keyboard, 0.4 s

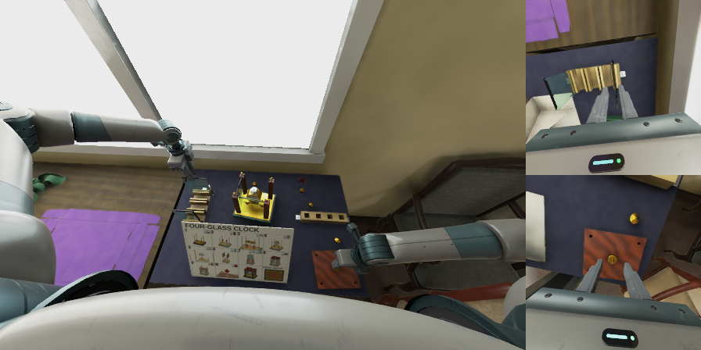R 311 771 116, 0 100 0, 100 0 3, 50. L -331 670 478, 0 100 -1, 4 1 100, 24. Base. Camera 1637, 0 81 58, 100 0 0

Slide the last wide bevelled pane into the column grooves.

L> a1 f33 w1
